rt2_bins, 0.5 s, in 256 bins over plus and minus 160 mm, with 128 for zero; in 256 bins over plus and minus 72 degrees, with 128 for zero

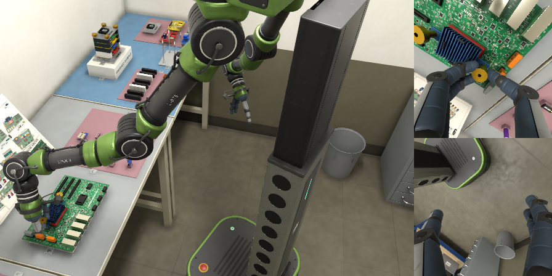R 293 -377 800, -26 18 -95, 83 -46 -31, 126, tips 0 -75 146, 12 74 147, -12 74 147. L 476 591 938, 13 -12 -99, -72 67 -17, 13, tips 0 13 144, 12 -15 146, -12 -17 146. Base. Camera -332 883 2000, 39 -60 -70, -83 -56 2

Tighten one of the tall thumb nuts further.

0 128 128 128 128 128 128 0 128 128 128 128 128 128 128 128 128 129 129 128 128 128 96 255 128 122 123 128 133 125 128 133 125 128 128 128
